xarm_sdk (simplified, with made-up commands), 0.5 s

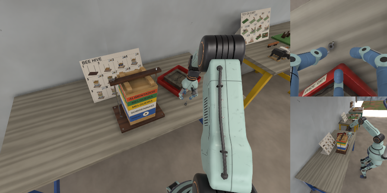R 421 -394 850, 0 1 -100, 89 46 0, 44, tips 0 -30 147, 26 15 147, -26 15 146. Base. Camera 40 167 1521, 57 -37 -74, -54 -84 0
arm.set_servo_cartesian([420.6, -394.0, 850.0, -179.9, -0.4, 117.3])
arm.set_gripper_position(266)
arm.move_thumb(0.0, -30.3, 146.8)
arm.move_index(26.1, 15.4, 146.7)
arm.move_middle(-26.0, 15.1, 146.4)
base.move(0.0, 0.0, 0.0)

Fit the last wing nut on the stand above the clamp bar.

arm.set_servo_cartesian([420.4, -419.5, 795.6, -180.0, 0.1, 126.2])
arm.set_gripper_position(269)
arm.move_index(25.7, 15.4, 146.7)
arm.move_middle(-25.9, 14.5, 145.8)
base.move(0.1, 0.1, 0.0)
